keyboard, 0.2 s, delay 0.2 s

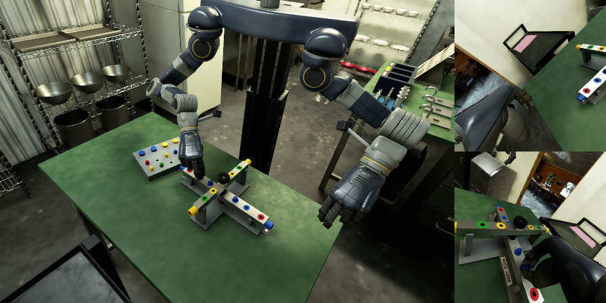R -56 602 603, 15 98 -15, 11 -17 -98, 5, tips 15 36 124, 24 54 126, 6 57 126, -10 43 56, -22 42 51. L 277 468 350, -1 100 0, 75 1 66, 37, tips 15 -21 125, 23 -72 125, 6 -73 125, -10 -40 66, -21 -39 60. Base. Camera 1527, 4 64 77, 100 -6 0

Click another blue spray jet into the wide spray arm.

R> d1 f1 s1 i2 j2 x5
